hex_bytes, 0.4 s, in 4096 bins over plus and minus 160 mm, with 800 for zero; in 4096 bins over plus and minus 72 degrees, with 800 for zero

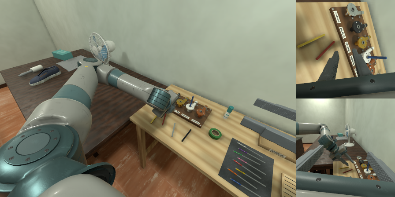R 300 256 241, -66 7 74, 75 13 65, 128. L 125 494 493, 33 76 57, 64 -62 45, 40. Camera 602, 0 65 76, 100 0 0

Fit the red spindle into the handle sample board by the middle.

80080080080080080000085A73184E89A7E0B59B07
